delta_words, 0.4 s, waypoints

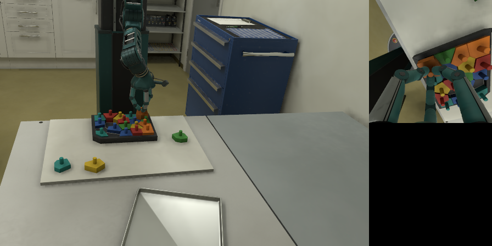R -117 611 1281, 1 100 -2, -58 -1 -82, 7, tips 0 -12 151, 11 6 152, -10 6 151. Base. Camera 691, 5 46 89, 99 -10 0

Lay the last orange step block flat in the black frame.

R down 14 away 1 tipaway 0 close 7t500508496i489494494m510494494
